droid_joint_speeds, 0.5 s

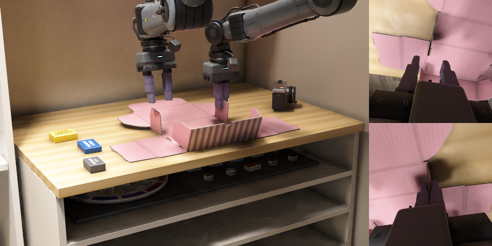R joints 22 -6 -16 53 -4 -77 22, 514 -100 57, -2 0 -100, -1 -100 0, 6. L joints 21 -7 -9 62 -16 -95 27, 492 110 111, -19 0 -98, -1 -100 0, 40. Torso joints 644. Base. Camera -919 840 527, 83 -47 -29, -50 -87 -1

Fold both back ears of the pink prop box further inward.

[-0.52, 0.55, -0.83, 0.83, 0.63, 0.77, 0.29, 1.00, 0.01, 0.03, -0.03, -0.15, 0.02, 0.15, 0.00, 0.74, 0.000, 0.000, 0.000, 0.000]
